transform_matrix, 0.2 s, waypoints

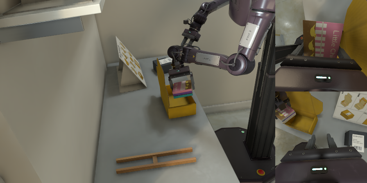R 360 -206 249, 53 37 -77, 57 -82 0, 40. L 394 114 153, -16 39 -91, 98 -8 -20, 100. Base. Camera 474 1177 850, 13 -83 -54, -99 -7 -13
right matrix: 0.627 0.571 0.530 0.360 0.439 -0.821 0.366 -0.206 0.644 0.003 -0.765 0.249; gripper: 0.040
left matrix: 0.155 0.976 -0.155 0.394 0.917 -0.083 0.390 0.114 0.368 -0.203 -0.907 0.153; gripper: 0.100
base: 0.000 0.000 0.000

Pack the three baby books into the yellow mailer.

right matrix: 0.625 0.572 0.531 0.358 0.439 -0.820 0.366 -0.206 0.645 0.004 -0.764 0.250
left matrix: -0.023 0.992 -0.127 0.408 0.949 0.062 0.310 0.073 0.315 -0.113 -0.942 0.129; gripper: 0.090
